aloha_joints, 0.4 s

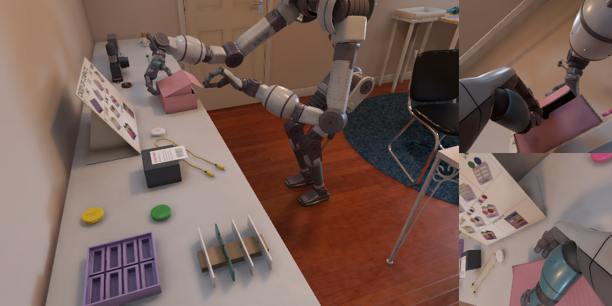R joints 77 13 -20 68 69 -82 64, 893 -2 931, -30 92 -27, 73 4 -68, 86, tips 21 5 153, 30 111 154, 6 112 155. L joints 35 18 -48 114 -88 -53 87, 671 -10 888, 96 6 -27, -27 -1 -96, 0, tips 21 -52 153, 30 -65 155, 6 -63 154. Torso joints 417. Base. Camera 981 1407 1448, -23 -79 -56, -95 30 -2
[0.614, 0.317, -0.831, 1.996, -1.544, -0.932, 1.519, 0.00, 0.021, -0.052, 0.153, 0.030, -0.065, 0.155, 0.006, -0.063, 0.154, 1.339, 0.229, -0.355, 1.193, 1.202, -1.436, 1.118, 0.73, 0.021, 0.005, 0.153, 0.030, 0.111, 0.154, 0.006, 0.112, 0.155, 0.417, 0.000, 0.000, 0.000]

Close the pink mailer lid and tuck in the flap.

[0.623, 0.320, -0.824, 2.002, -1.534, -0.922, 1.512, 0.00, 0.021, -0.052, 0.152, 0.030, -0.064, 0.155, 0.006, -0.062, 0.154, 1.336, 0.230, -0.353, 1.198, 1.202, -1.435, 1.123, 0.73, 0.021, 0.005, 0.153, 0.029, 0.111, 0.154, 0.006, 0.112, 0.154, 0.417, 0.000, 0.000, 0.000]
